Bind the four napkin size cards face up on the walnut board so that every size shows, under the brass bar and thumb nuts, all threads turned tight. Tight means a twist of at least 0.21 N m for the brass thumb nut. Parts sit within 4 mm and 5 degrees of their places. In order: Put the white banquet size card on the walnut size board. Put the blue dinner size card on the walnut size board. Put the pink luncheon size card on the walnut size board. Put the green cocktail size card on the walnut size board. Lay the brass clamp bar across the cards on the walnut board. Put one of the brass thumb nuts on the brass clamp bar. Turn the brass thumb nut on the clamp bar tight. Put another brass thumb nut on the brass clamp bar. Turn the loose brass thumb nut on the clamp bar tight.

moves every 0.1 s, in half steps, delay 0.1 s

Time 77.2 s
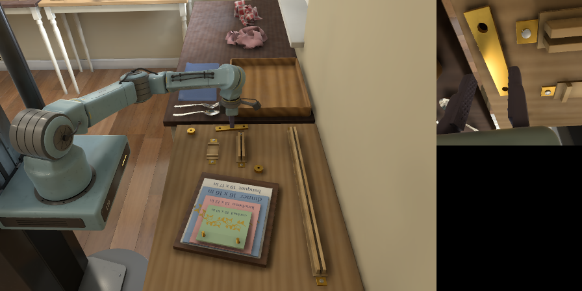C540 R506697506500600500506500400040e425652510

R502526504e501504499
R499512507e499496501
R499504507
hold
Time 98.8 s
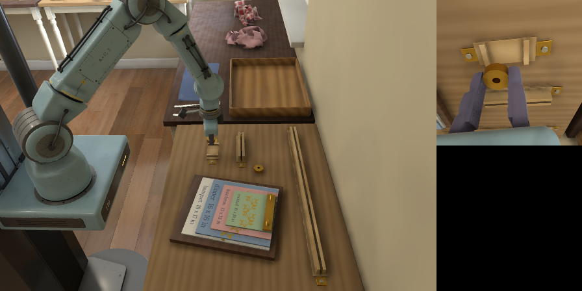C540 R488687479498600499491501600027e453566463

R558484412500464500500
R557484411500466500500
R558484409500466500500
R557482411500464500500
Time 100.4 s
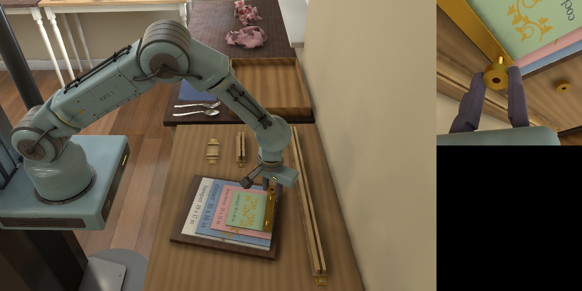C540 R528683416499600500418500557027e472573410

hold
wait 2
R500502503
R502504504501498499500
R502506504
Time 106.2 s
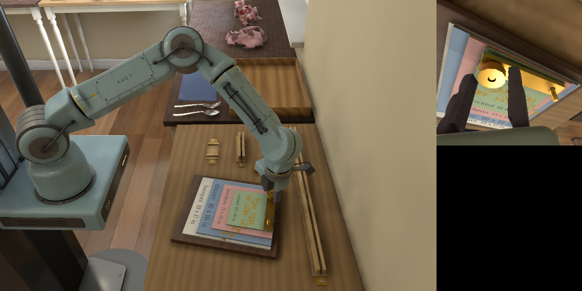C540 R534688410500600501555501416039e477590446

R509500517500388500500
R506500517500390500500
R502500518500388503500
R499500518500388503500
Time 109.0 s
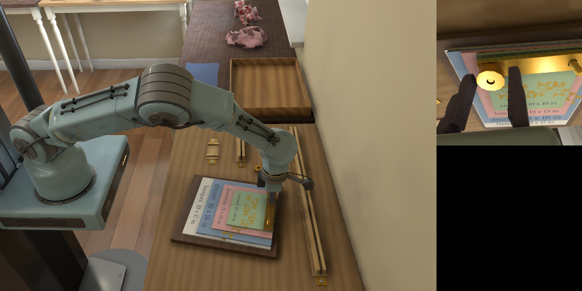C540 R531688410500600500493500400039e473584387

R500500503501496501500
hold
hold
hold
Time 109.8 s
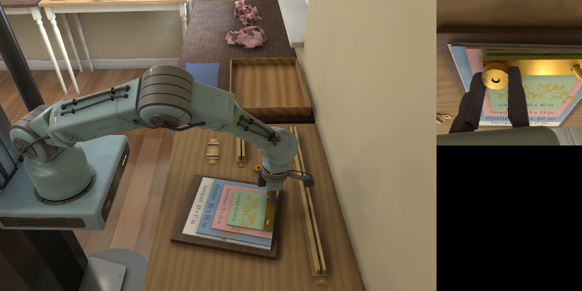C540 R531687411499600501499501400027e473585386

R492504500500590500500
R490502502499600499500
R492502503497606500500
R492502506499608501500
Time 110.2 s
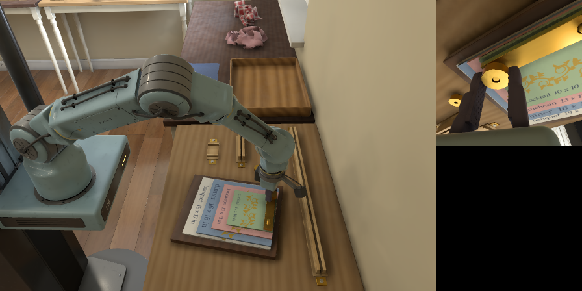C540 R529688412500600501441501419027e473581391

R495502506497612500500
R496502507497616500500
R499502507499616501500
R500502506499618501500
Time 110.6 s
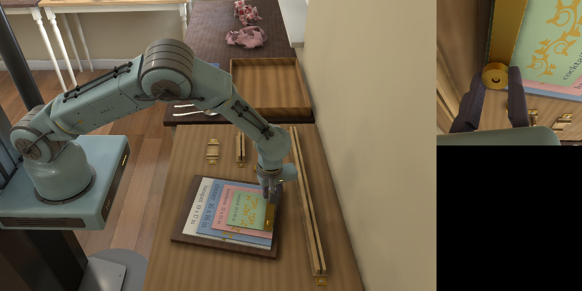C540 R528688415500600501401500489027e474578400

R503500506499618501500
R504500504499618501500e505498559
R507500504499618501500
R509500503499618501500
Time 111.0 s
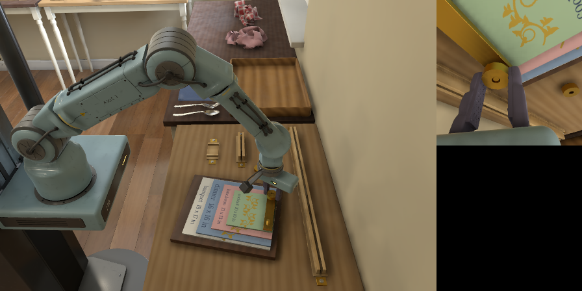C540 R529688417500600501427499569027e474577411

R508500500499616501500
R510500498499616501500
R508500497499616501500
R508498494500618500500
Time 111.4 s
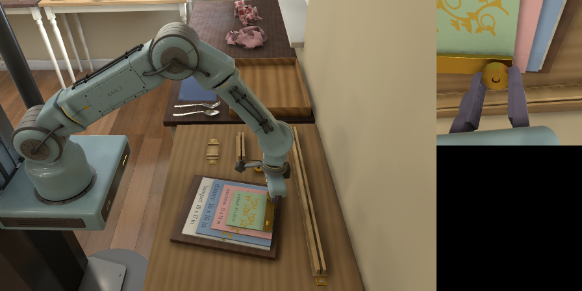C540 R532688418500600501506499600027e476579422

R507498493500616500500
R505498491499616501500
R504498490500616500500
R502498489500616500500
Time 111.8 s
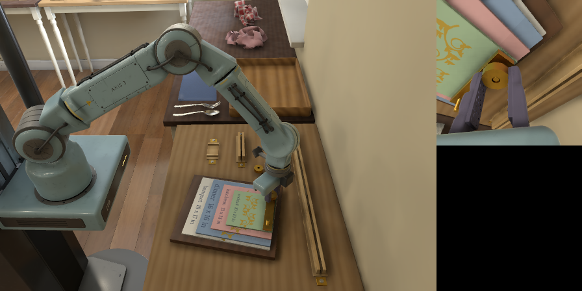C540 R534688416500600501580500559027e476582431

R501498490500616500500
R500496489500616500500
R497496489500614500500
R495496490500614500500
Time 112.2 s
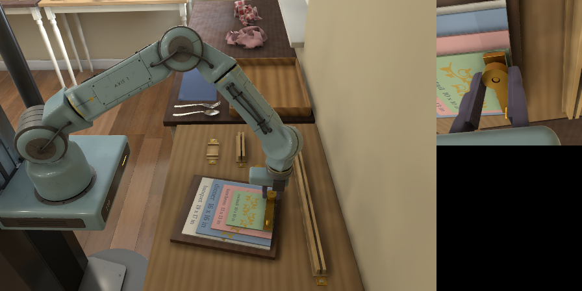C540 R534689413500600501597501476027e477586439

R493496493499614499500
R491496495499614499500
R490496496499614499500
R489496498499614499500
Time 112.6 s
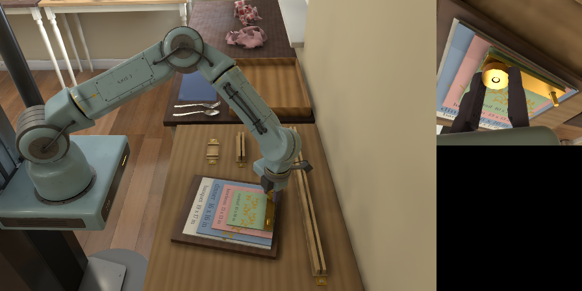C540 R532689411499600501543501410027e477591448

R489494500499614499500
R487494502499612499500
R490494505499594499500
R493496504499570499512
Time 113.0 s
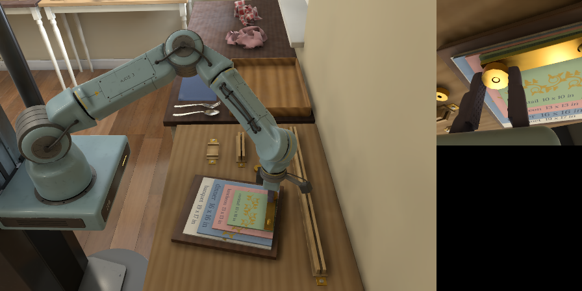C540 R530689411500600501460501409027e476598457

R494496503500542500500
R496496502500518500500
hold
hold
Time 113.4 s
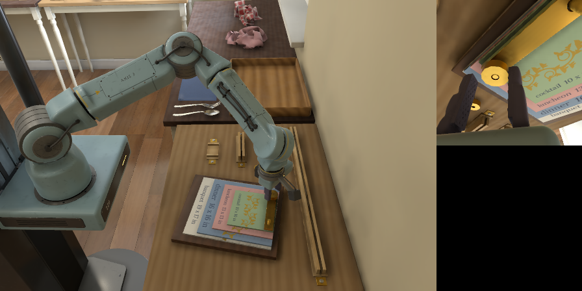C540 R529688412500600501430501429039e475601461

hold
R500500494500476500500
R501500487500448500500
R507500487500420500500
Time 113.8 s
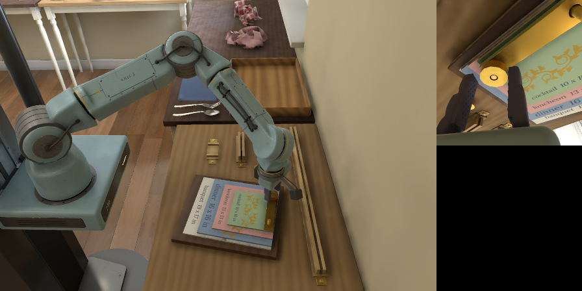C540 R529688411500600501439501420039e475600460

R514500491499398501500
R517500497499388501500
R518498501501386501500
R517498502501388501500e504478460
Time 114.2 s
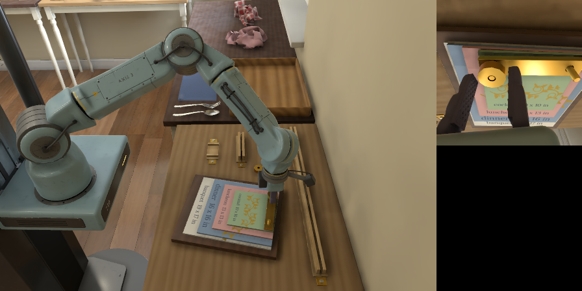C540 R532688410500600500513500401039e477594452

R517500505500386500500
R513502512500386500500
R512500514501386501500
R508500515501388501500
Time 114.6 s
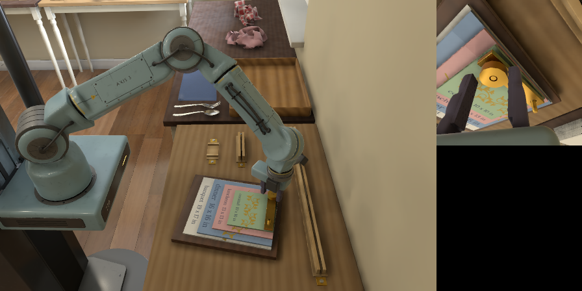C540 R535688412500600501584500446039e477589443

R505500518500388500500
R501500520500386500500
R496500516499388501500
R492500514499388501500
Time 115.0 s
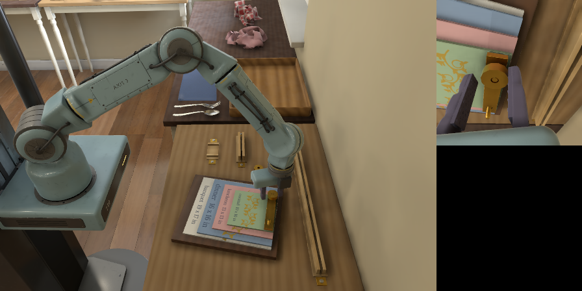C540 R536688416500600501595500530039e477584435

R489500514501388501500
R486502512501386501500
R485500508500388500500
R482500505500386500500
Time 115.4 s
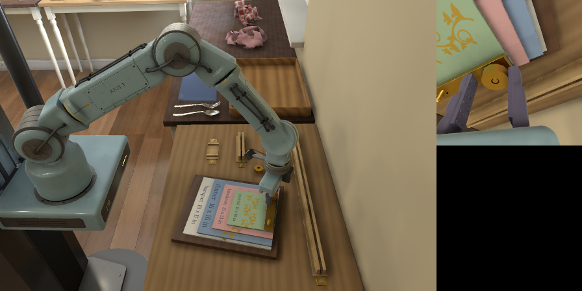C540 R533688418500600501538499592039e476580427

R482500502500388500500
R483502498500388500500
R481502493501388501500
R484500491501386501500
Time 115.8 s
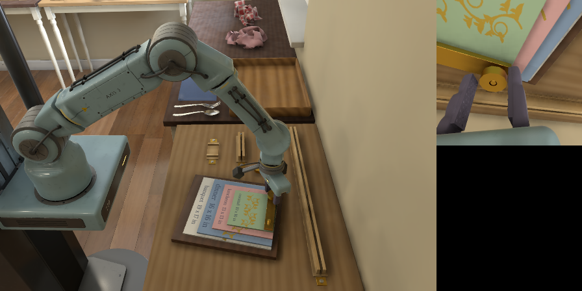C540 R529688418500600501445499584039e474577414

R485500486500386500500
R490500485500386500500
R494500483500386500500
R498502482500388500500
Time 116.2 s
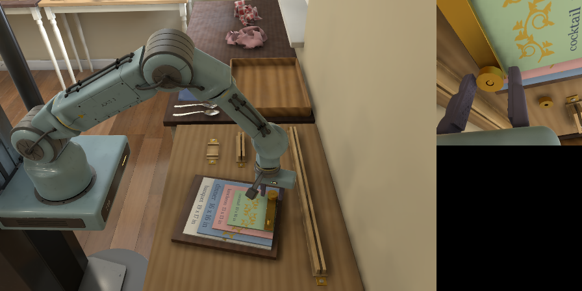C540 R527688415500600500402500522039e473576406

R501502482501388501500
R505500483501398501500
R507500487500414500500
R507500496500436500500
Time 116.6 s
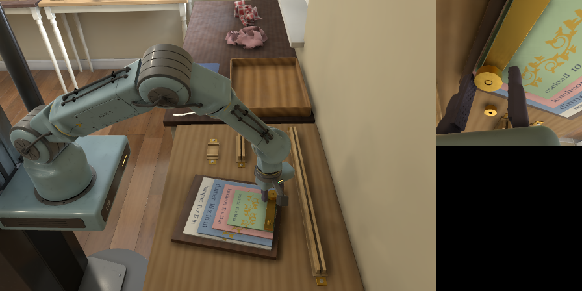C540 R527688412500600500417500445039e473579395

R510502501501458501461
R507502501501478501500
R504500501500490500500
hold
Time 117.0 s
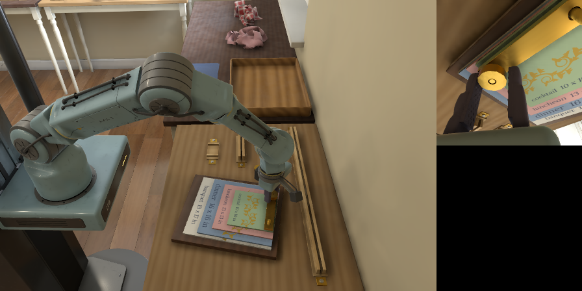C540 R529688412500600501435500424029e473581392

hold
hold
hold
R494500500500534500500
R490502505500570500500
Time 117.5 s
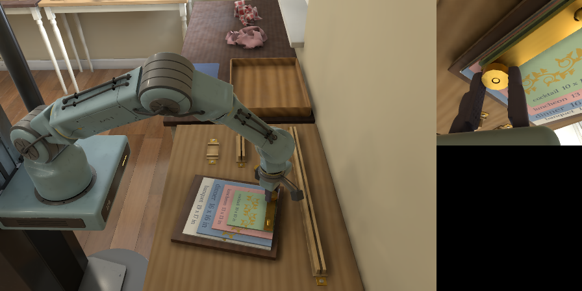C540 R529688412500600501436500423027e473582392

R490502507500592500500
R492502509500606500500
R495500509500610500500
R496500510499610501500e503486555
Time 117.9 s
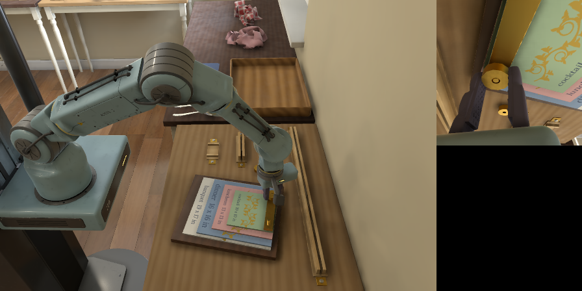C540 R528688414500600501403500476027e474579398

R499500510499612501500e505490556
R500500508497614500500
R503500506499612501500
R506500505499614501500
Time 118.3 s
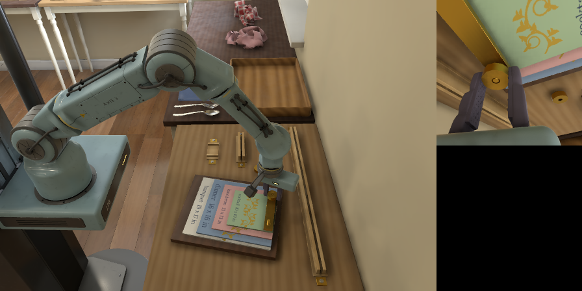C540 R529688417500600501417499555027e474577409

R507500504499612501500
R509498503499612501500
R508498500499612501500
R510498498500614500500
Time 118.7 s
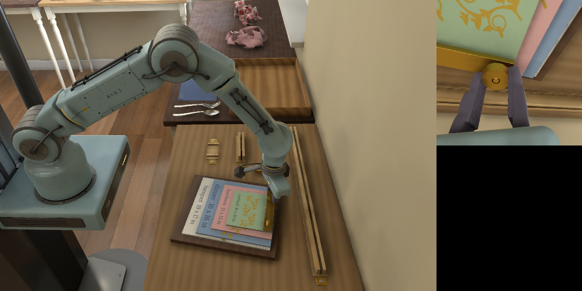C540 R531689418500600501485499599027e476578419

R508498497500612500500
R508498494500612500500
R507498493500612500500
R505496491500612500500
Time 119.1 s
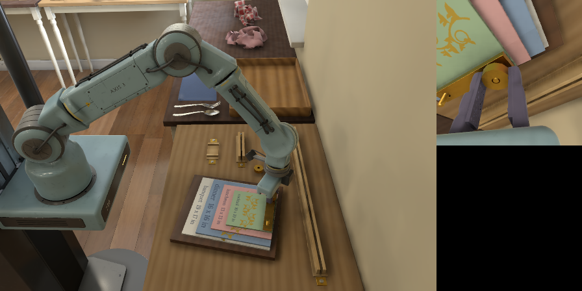C540 R534689417500600501563499577027e476581428

R504496490500612500500
R502496489500610500500
R500496489500612500500
R498496490500608500500
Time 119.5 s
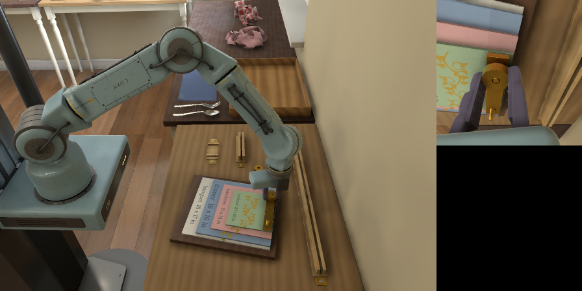C540 R534689414500600501600500504027e477585436

R495496490500608500500
R494494492500604500500
R496494493499586499500
R496494496499560499512
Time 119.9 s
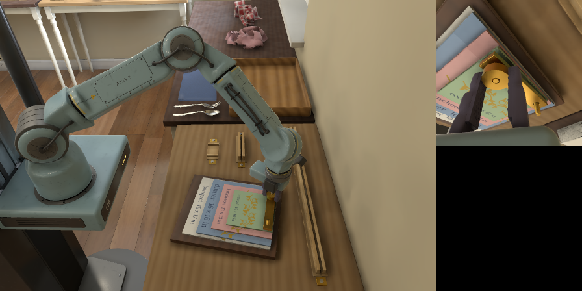C540 R533689412500600501571501430027e477589444

R497494497500534500500
R500494497500514500500
hold
hold
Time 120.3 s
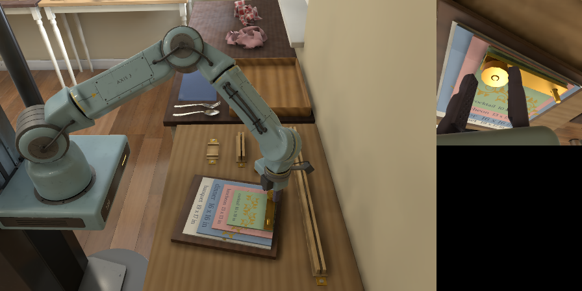C540 R533688411500600501546501411039e477590447

hold
hold
hold
R504500498500476500500
R510500498500448500500
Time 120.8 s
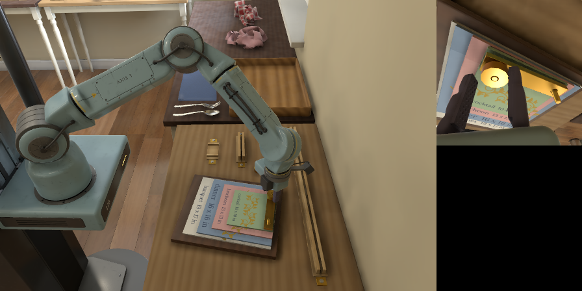C540 R533688411500600501549501413039e477591447

R513500501500422500500
R512500508500404500500
R509500514500396500500
R506500517500394500500
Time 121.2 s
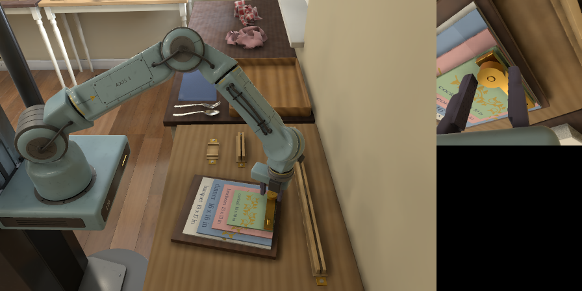C540 R535688412500600501591500458039e478588441

R501500517499392501500
R498498517499392501500
R493500516501394501500
R492500514501396501500
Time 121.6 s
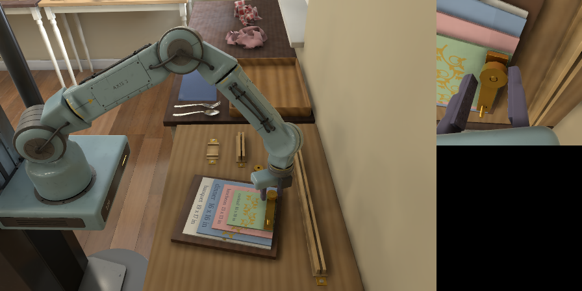C540 R536688416500600500592500538039e477584434

R489502512500394500500
R488500510500394500500
R485500508500394500500
R485500505500394500500
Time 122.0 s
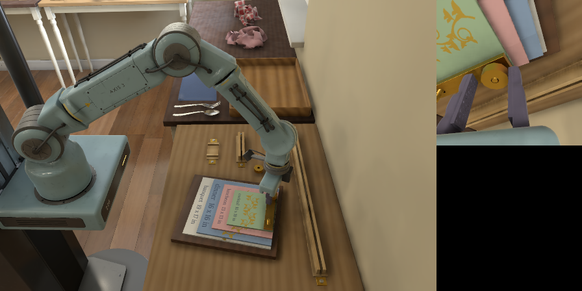C540 R533688419500600501526499597039e476579424

R483500501500394500500
R483500498500394500500
R483502495499394501500e495492465
R484502491500394500500e495494462
